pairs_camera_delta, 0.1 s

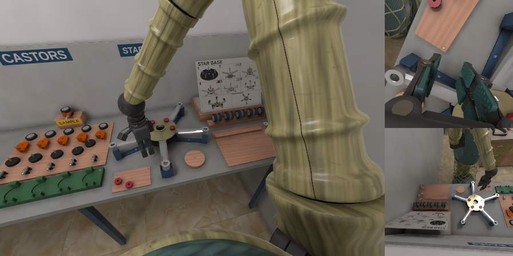R -201 89 674, 1 74 67, -50 -58 64, 39. Base. Head -24 42. Camera 624, 0 -75 -66

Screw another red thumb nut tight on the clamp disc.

position x=-19 y=+26 z=-21 rotation rx=-0.5 ry=-7.3 rz=-6.1 | base forward=+0 left=+0 turn_left=+0.0 | head pan=+0.1 tilt=+0.0
